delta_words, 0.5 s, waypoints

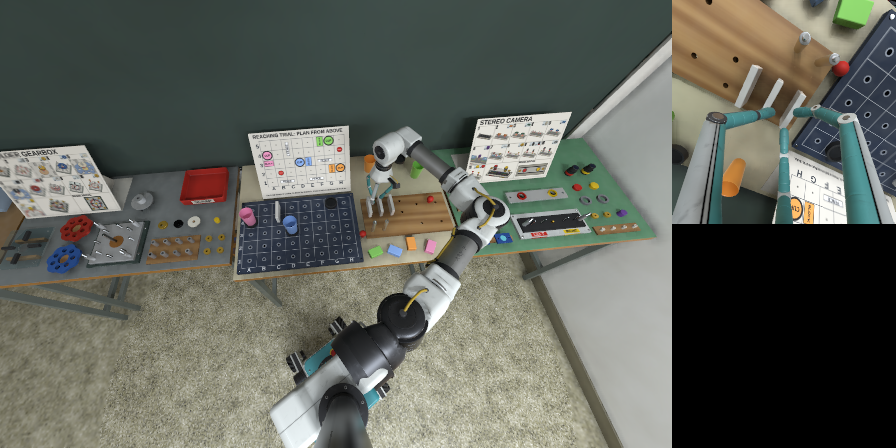R 164 918 609, -1 100 0, -99 -1 -10, 32, tips 0 -22 199, 19 12 199, -19 11 199. Base. Head -36 62. Camera 1031, 0 89 46, 100 0 0

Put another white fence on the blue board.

R right 78 down 16 away 5 tipaway 0 close 1t500500500i500500500m500500500 E501500
